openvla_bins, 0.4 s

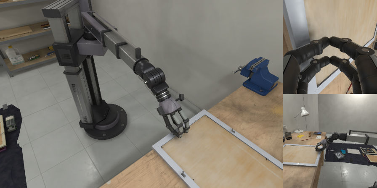R 164 155 718, 46 89 1, 41 -21 -89, 0, tips 18 -6 146, 18 6 147, -18 6 146, -18 -7 146. Camera 635, 0 -75 -66

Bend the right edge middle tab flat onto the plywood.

131 138 134 141 121 137 0 128 128 128 128 128 128 128 128 128 128 128 128
